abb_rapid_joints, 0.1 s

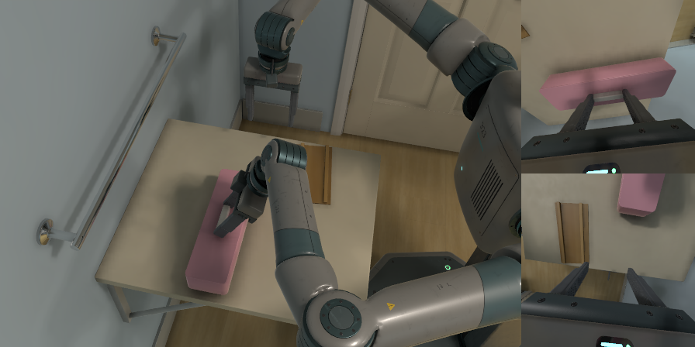R joints 109 53 -102 114 -78 88 -16, 542 -284 119, 0 0 -100, 97 -24 0, 92. L joints 94 20 -92 107 66 -80 75, 656 -7 87, 45 -12 -88, 25 97 0, 69. Torso joints 582. Base. Camera 616 648 1057, -3 -62 -78, -100 3 2
T_ROB_R: MoveAbsJ [108.8,52.5,-101.7,114.2,-78.5,88.4,-15.6], vmax, fine, tool0;
T_ROB_R: g_MoveTo 91.6;
T_ROB_L: MoveAbsJ [94.0,20.5,-91.8,107.3,66.4,-80.4,74.6], vmax, fine, tool0;
T_ROB_L: g_MoveTo 69.2;
Set_torso [581.7];
Set_base [0.0,0.0,0.0];

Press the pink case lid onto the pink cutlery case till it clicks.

T_ROB_L: MoveAbsJ [93.5,20.5,-92.0,107.4,65.8,-80.1,74.8], vmax, fine, tool0;
T_ROB_L: g_MoveTo 59.7;
